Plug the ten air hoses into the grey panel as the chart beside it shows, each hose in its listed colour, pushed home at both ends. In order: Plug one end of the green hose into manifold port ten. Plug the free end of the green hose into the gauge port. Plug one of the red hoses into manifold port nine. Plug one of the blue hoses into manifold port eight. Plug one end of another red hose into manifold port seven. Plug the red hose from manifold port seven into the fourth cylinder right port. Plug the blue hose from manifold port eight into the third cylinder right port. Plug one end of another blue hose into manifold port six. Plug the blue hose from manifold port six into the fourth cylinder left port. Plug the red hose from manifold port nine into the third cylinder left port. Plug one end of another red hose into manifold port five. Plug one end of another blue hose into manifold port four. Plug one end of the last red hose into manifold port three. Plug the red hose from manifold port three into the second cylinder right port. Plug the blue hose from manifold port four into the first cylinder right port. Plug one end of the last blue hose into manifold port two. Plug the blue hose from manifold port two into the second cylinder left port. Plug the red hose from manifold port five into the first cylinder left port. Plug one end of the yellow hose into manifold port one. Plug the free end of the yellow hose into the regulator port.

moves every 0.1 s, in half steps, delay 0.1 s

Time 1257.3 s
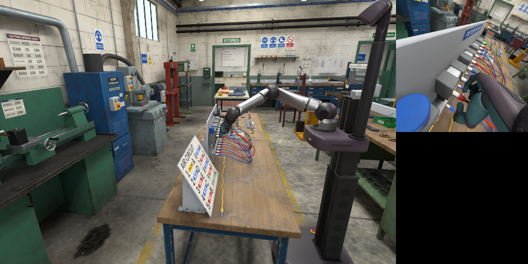C518 R537626607471596501505500600016t518526606i517569608m506544567r490541559l478540554e626551620

R565454472500494500500t500501500i500499500l500500504
R560458450500488500500m500500503r500501504l500500502
R545468428501480502500r500501503l500500502e518472503
R520480402499470502500m500500501r500500502
R500492383499462502500r500500502
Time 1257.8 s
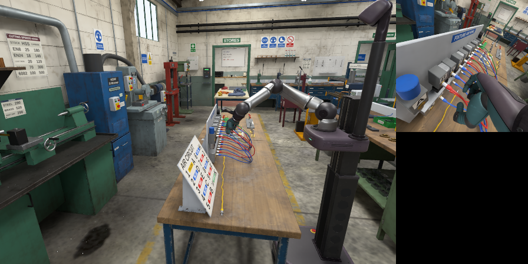C518 R548617598470596499497500600014t518526606i517568607m506543574r490542564l478539559e632542622

R486506372499456502500r500499501
R482520367499456502500r500499501e459516460
R481534368499456502500r500499501e454528460
R481542370499456502500e452536458
R480546372499456504500
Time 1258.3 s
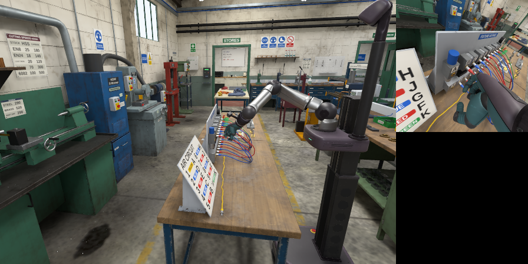C518 R545620571471595490467500594014t518526606i517568607m506543574r490540566l478539559e626543616

R480548372497456505500
R480548372497456503500
R480550372497456503500e456546444
R480550372497456503500e457550442
R480550372497458503500e462548443
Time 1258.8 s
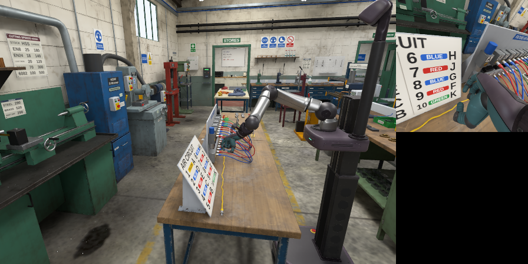C518 R540631544474594480439500579014t518526606i517568607m506543574r490540566l478539559e617550605

R480548372497458503500e465546440
R480548372497458503500e466550435
R480548372497456503500
R480548372497456503500
R480548374497456503500
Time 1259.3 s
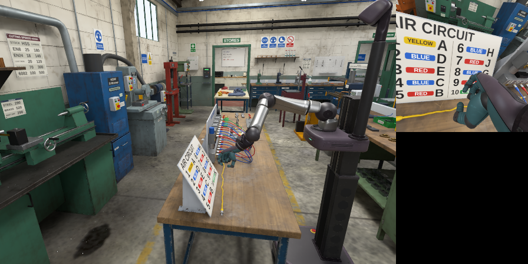C518 R536642516480594471418501557014t518526606i517568607m506543574r490540566l478539559e609561592

R478548375497456503500e480554427
R478548375497458503500e482562422
R478548375494458502500
R478550381494460502500
R479554391496462501500
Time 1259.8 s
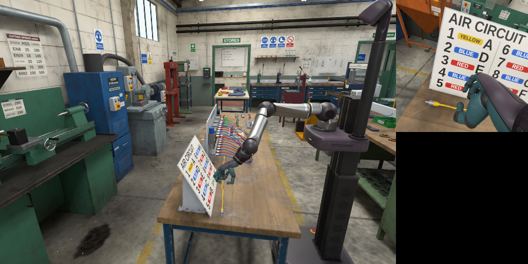C518 R531652489490593464404501529014t518526606i517568607m506543574r490540566l478539559e605572576

R484562415497470503500
R490570440497480503500
R494572468497488503500
R498570488
R499556498
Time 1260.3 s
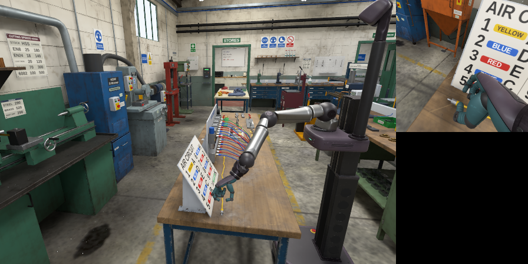C518 R529665474496592461401500512014t518526606i517568607m506543574r490540566l478539559e605583561

R502540501500500500500
R501520502
hold
hold
hold
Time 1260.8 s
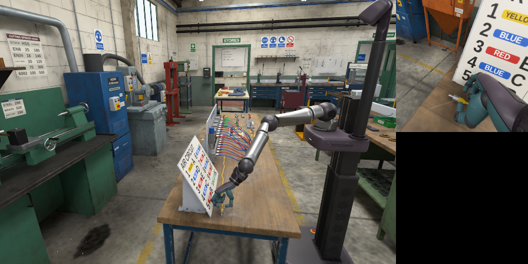C518 R528673473496592461401500511014t518526606i517568607m506543574r490540566l478539559e606589558

R502504501t500503500i500497500
R500510500500498500500t500504499i501496499m500500499r500500499
R499518498500496500500t500502500i500497500m500500501r500500501
R499524498t500505498i501494498m500500499r500500499l501500499
R502526499t500500501i500500501m500500501r500500501l501500500
R502524501t500503499i501496499m500500499r500500499l500500499
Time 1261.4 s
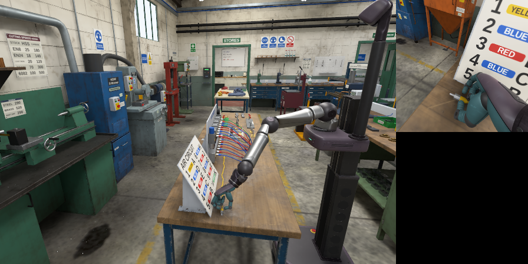C518 R528677473497592461400500509007t518531605i518563607m506543573r490540566l479539559e606591557

R502518501t500498501i500502501m500500501r500500501l500500501
R502514501
hold
hold
Ri499501501
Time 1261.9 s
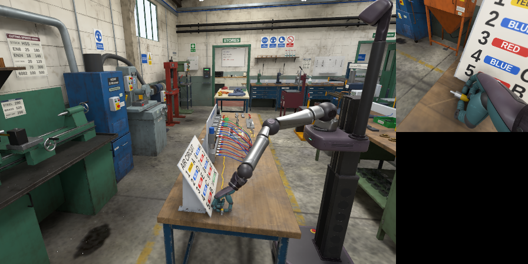C518 R528680473497592461400500509008t518530605i518564607m506543574r490540566l479539560e607593555

Rt500498501
Ri499502501
Rt500498502i499502501
hold
Rt500502501i500498501
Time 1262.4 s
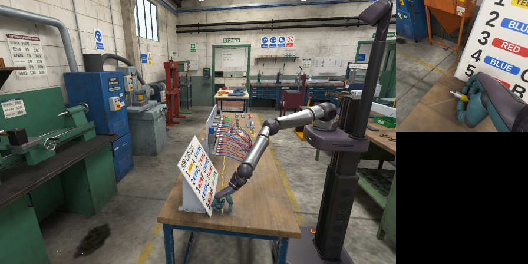C518 R528680473497592461400500509009t518530606i518564607m506543574r490540566l479539560e607593555

Rt499504501i500496501
Ri501495500
Rt500504500i501495500
Ri501495500
Rt500499499i500498499
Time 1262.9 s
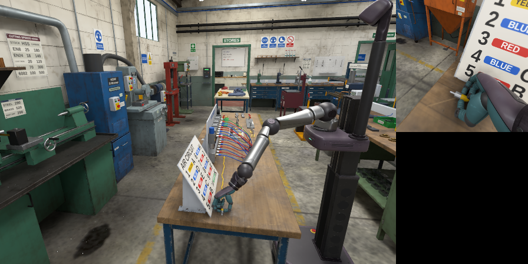C518 R528680473497592461400500509003t518533607i518560608m506543574r490540566l479539560e607593555

Rt500507496i501491495m500500498r500500498l500500498
Rt501516491i503485490m500500497r500500497
Rt502520489i504483489m500500497l501500497
Rt502518490m500500497r500500497
Rt502519489i504482489m500500497r500500497l501501498
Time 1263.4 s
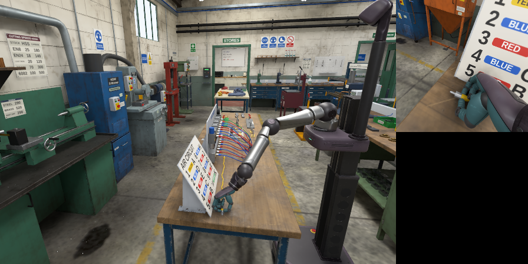C518 R528680473497592461400500509001t518535605i519557606m506543572r490540564l479539558e607593555

Rm500500497r500500497l500500498
Rm500500497r500500497l500500498
hold
Rm500500497r500501497l500501498
hold
Rm500500497r500501498l500501498
hold
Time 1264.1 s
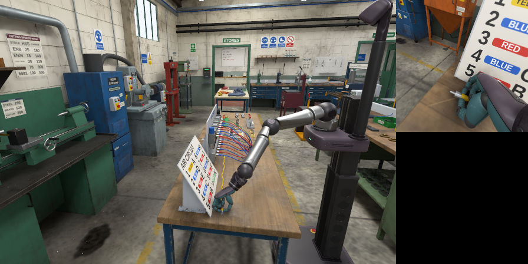C518 R528680473497592461400500509000t518535605i519557607m506543565r490541558l479541553e607593555

Rm500501498r499501498l500501498
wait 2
R501494496t502520488i504480488m500501500r500502499
R501484489t503521487i505479487e503502495
R501462477499500502500i505479486
R503438470495504506500t502518489i504482488m500500499
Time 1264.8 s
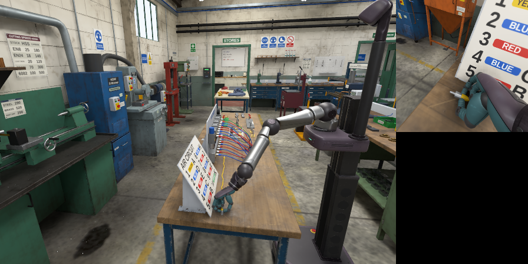C518 R528679472497592461400500509001t518535605i518557607m506545563r490543556l478542551e607593554

R508412470490508509500t501514492i503485491m500501498r500501499l500501499
R516396476486514515500t501510495i502489494
R520382492481520520500t501509495i502490494e488440543
R526374503477526526500m500500501l500499500e489450552
R528370510473528527500t502513493i503488493m500499501r500500501e492458557
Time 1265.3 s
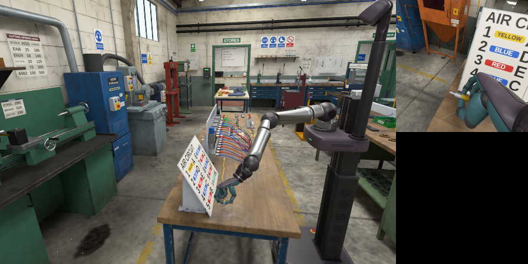C518 R529660466485588455402492518002t518535606i518557607m506546561r490544555l478543550e605584557

R531368512471530530500t502515492i503485491e495460545
R531366512471530530500t502517490i504483489l501500501e497462537
R530368510473530529500t502519489i504482488e499468523
R530368510473530529500t503521487i505480486e500472515
R530368510473530529500t503522486i505479485e500476508
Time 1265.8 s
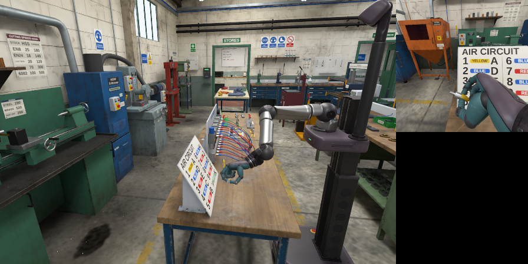C518 R534632468457572445411478541001t517535605i519557607m506545562r490544556l478542551e604576567

R530370510473528529500
R531370512473528527500
R531370512473524523500
R533368513476518518500
R533364513479512513500e505454509
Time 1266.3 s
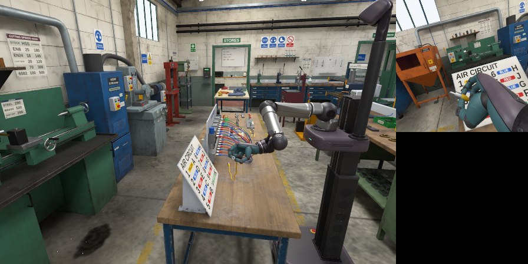C518 R539604470435551444426473562001t518535605i519557607m506545562r490544556l478542551e604569568

R536362516480508510500e506454521
R536362516481506506500e508454520
R537362518481504506500t503521487i504481486
R538362516481502506500t503518489i504482488
R538362516481502506500t502514493i503486492m500501499r499500499l500500499
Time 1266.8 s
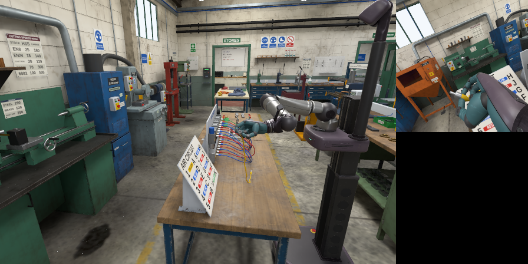C518 R545579473429539442431477569001t518535605i519557607m506545562r490544556l478542551e606559572

R539360517481502506500t502510495i502490494e513452517
R539360517480504504500i502490495
R539362517480504504500m500499501
R538362516480504504500
R538362516481502506500e518452503
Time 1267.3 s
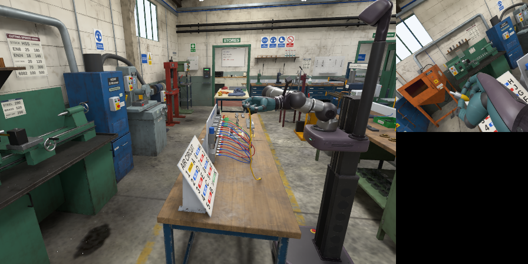C518 R553547476426528438433486573002t518534606i519557608m506545562r489544555l478542550e609547576

R539360517481502506500e519454500
R537362518481502506500e518458499
R537368520481504506500e520456496
R535396527485504505500
R531432541488506502500
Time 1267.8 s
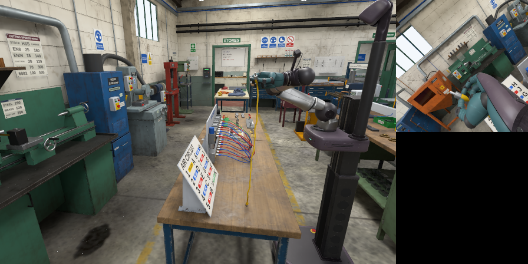C518 R560518479424516437435494576002t518534606i519557608m506545562r489544555l478542550e613537576

R524484559494510500500
R519528576499512498500
R512566586505514494500e500524561
R510588593506516494500t501513493i502488492r500500501l501500501e499534565
R510598593508518491500t502515492i503485491
